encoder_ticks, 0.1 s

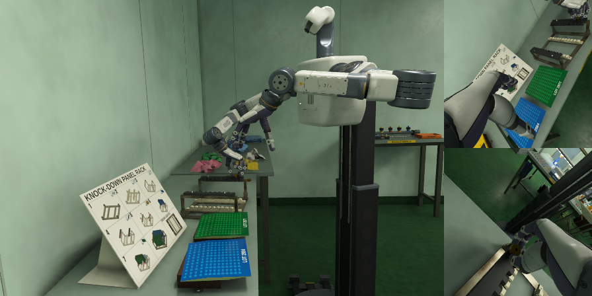R joints 59 47 -85 94 97 -95 -126, 389 -244 953, 0 0 -100, -99 13 0, 18, tips 15 31 124, 24 64 125, 6 64 124, -10 40 64, -21 39 58. L joints 54 77 -51 116 96 -61 -17, 477 295 1174, 0 -1 -100, -64 77 0, 96, tips 15 12 123, 21 -106 124, 4 -106 125, -13 -107 122, -28 -104 102. Torso joints 872. Base. Camera 816 1234 1336, -24 -96 -16, -97 25 -5
2717,2585,1078,3115,3157,963,609,18,15,31,124,24,64,125,6,64,124,-10,40,64,-21,39,58,2667,2928,1472,3364,3135,1351,1858,96,15,12,123,21,-106,124,4,-106,125,-13,-107,122,-28,-104,102,872,0,0,2048

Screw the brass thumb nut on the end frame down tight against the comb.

2665,2663,1136,3140,3223,1111,814,2,20,69,104,21,44,117,5,45,115,-10,40,61,-20,40,55,2667,2929,1472,3366,3135,1352,1858,96,15,12,123,21,-106,124,4,-106,125,-13,-107,122,-28,-104,102,872,0,0,2048
